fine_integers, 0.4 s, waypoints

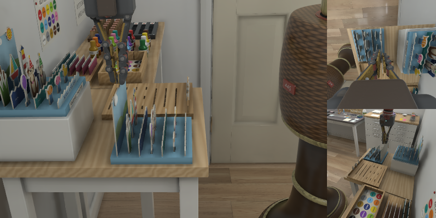R 700 147 965, -1 0 -100, 95 -31 -1, 6. Camera 808 943 1261, -22 -87 -43, -96 26 -4
69987,14706,96473,-25391,-18337,161,615

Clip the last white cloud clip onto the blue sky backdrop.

69898,14782,95627,-25310,-18278,330,27
